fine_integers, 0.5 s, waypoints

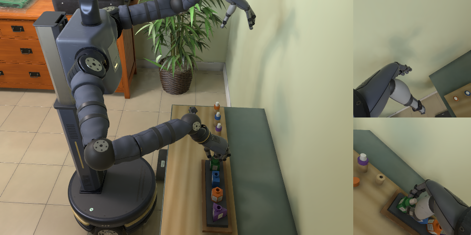R 542 -342 107, 1 0 -100, 100 8 1, 20, tips 15 30 124, 24 64 125, 6 64 125, -10 43 56, -22 41 51. L 625 76 451, 0 0 -100, -100 0 0, 96, tips 15 12 123, 21 -106 124, 4 -106 125, -13 -107 122, -28 -104 102. Base. Camera 398 -1105 985, -1 75 -66, 100 3 2
54215,-34167,10722,21282,22983,132,1967,1489,2956,12374,2362,6408,12516,580,6439,12502,-1022,4274,5592,-2180,4130,5113,62459,7621,45064,-22217,22209,2,9600,1511,1199,12309,2107,-10566,12423,400,-10620,12529,-1251,-10688,12155,-2812,-10439,10221,0,0,0

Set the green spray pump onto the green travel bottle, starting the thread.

54242,-34147,10559,28922,12030,-4,410,1737,4157,12074,2281,5778,12305,605,5869,12294,-1035,4301,5551,-2105,4032,5236,62506,7598,45036,-22211,22198,-10,9600,1512,1198,12309,2107,-10566,12423,400,-10620,12530,-1251,-10688,12155,-2812,-10439,10221,-17,-1,-10
